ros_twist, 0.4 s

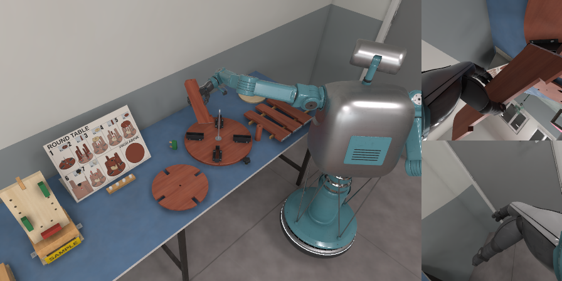R 303 -378 92, 67 70 -25, 72 -69 -2, 96, tips 15 -12 123, 21 106 124, 4 106 125. L 182 779 223, -99 12 -12, -15 -95 27, 60, tips 15 -9 125, 21 -84 125, 4 -84 125. Base. Camera -1114 666 1216, 72 2 -70, 5 -100 2

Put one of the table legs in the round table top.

right_twist: {linear: {x: 0.000, y: 0.000, z: 0.000}, angular: {x: 0.00, y: 0.00, z: 0.00}}
right_gripper: {position: 0.096}
right_thumb: {thumb_x: 0.000, thumb_y: 0.000, thumb_z: 0.000}
right_index: {index_x: 0.000, index_y: 0.000, index_z: 0.000}
right_middle: {middle_x: 0.000, middle_y: 0.000, middle_z: 0.000}
left_twist: {linear: {x: -0.084, y: 0.061, z: -0.071}, angular: {x: 0.36, y: 0.21, z: 0.28}}
left_gripper: {position: 0.045}
left_thumb: {thumb_x: 0.000, thumb_y: 0.000, thumb_z: 0.000}
left_index: {index_x: 0.000, index_y: 0.000, index_z: 0.000}
left_middle: {middle_x: 0.000, middle_y: 0.000, middle_z: 0.000}
cmd_vel: {linear: {x: 0.000, y: 0.000}, angular: {z: 0.000}}
